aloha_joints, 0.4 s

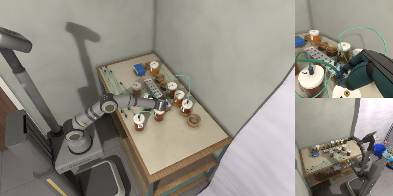R joints 3 50 -11 64 67 61 -46, 636 69 207, -18 60 -78, 95 30 1, 1, tips 8 29 104, 14 48 105, 5 38 53. Torso joints 566. Base. Camera 178 -707 1187, 30 61 -73, 90 -43 0
[0.056, 0.878, -0.189, 1.116, 1.170, 1.066, -0.795, 0.02, 0.008, 0.029, 0.104, 0.014, 0.048, 0.105, 0.005, 0.038, 0.053, 0.566, 0.000, 0.000, 0.000]

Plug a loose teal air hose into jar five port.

[0.157, 1.114, -0.159, 0.783, 1.187, 1.243, -0.700, 0.00, 0.016, 0.049, 0.096, 0.017, 0.028, 0.096, 0.005, 0.038, 0.053, 0.566, 0.000, 0.000, 0.000]
